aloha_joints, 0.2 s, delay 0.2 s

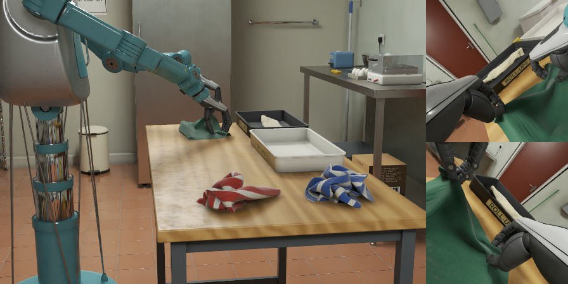R joints 62 10 -91 49 37 -40 56, 600 -84 15, 1 0 -100, 99 13 1, 20, tips 15 30 124, 21 65 126, 5 66 125. L joints 41 6 -36 65 18 -55 25, 600 78 72, 3 -14 -99, -99 15 -5, 0, tips 16 -45 123, 21 -55 126, 4 -51 123. Torso joints 459. Base. Camera 305 -2220 437, 13 97 -21, 99 -13 -1
[0.718, 0.111, -0.622, 1.127, 0.307, -0.960, 0.432, 0.00, 0.016, -0.045, 0.123, 0.021, -0.055, 0.126, 0.004, -0.051, 0.123, 1.088, 0.178, -1.586, 0.856, 0.652, -0.692, 0.985, 0.21, 0.015, 0.030, 0.124, 0.021, 0.065, 0.126, 0.005, 0.066, 0.125, 0.459, 0.000, 0.000, 0.000]

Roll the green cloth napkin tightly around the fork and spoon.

[0.717, 0.111, -0.622, 1.125, 0.307, -0.958, 0.432, 0.00, 0.018, -0.065, 0.113, 0.020, -0.035, 0.117, 0.004, -0.047, 0.121, 1.097, 0.174, -1.623, 0.851, 0.664, -0.679, 1.007, 0.00, 0.017, 0.054, 0.116, 0.021, 0.050, 0.120, 0.005, 0.059, 0.122, 0.459, 0.000, 0.000, 0.000]
